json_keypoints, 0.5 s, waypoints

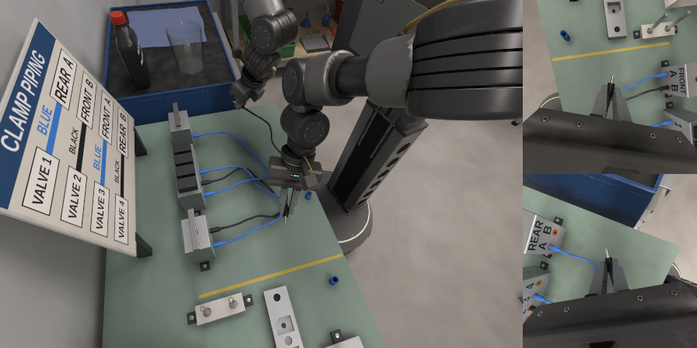R 443 -186 122, 15 -35 -92, -92 -39 0, 11. L 507 205 143, 24 31 -92, 83 -56 3, 11. Camera 700 405 680, -28 -48 -83, -89 46 4
{"right": {"points": [425.6, -144.1, 232.9, 457.7, -180.2, 122.0, 428.9, -192.3, 122.0]}, "left": {"points": [478.5, 167.8, 253.1, 520.4, 196.0, 143.1, 494.4, 213.4, 142.1]}}

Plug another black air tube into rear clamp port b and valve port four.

{"right": {"points": [466.5, -174.4, 268.3, 505.9, -199.4, 157.3, 491.6, -213.9, 157.3]}, "left": {"points": [496.3, 76.1, 269.6, 546.1, 78.8, 160.0, 536.3, 96.5, 157.9]}}
